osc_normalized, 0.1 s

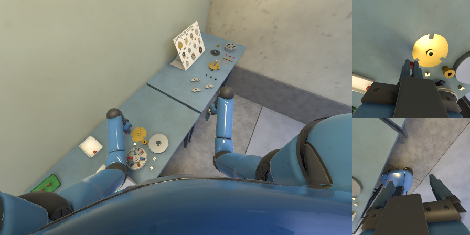R 475 -323 179, 0 0 -100, 0 -100 0, 94. L 524 264 64, 1 0 -100, -47 -88 0, 11. Base. Camera 98 -10 895, 50 -8 -86, -17 -99 0

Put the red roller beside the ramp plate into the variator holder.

[0.000, 0.000, 0.000, 0.000, 0.000, 0.000, -1.00, -0.122, -0.091, 0.060, -0.005, -0.005, -0.054, 1.00, 0.000, 0.000, 0.000]
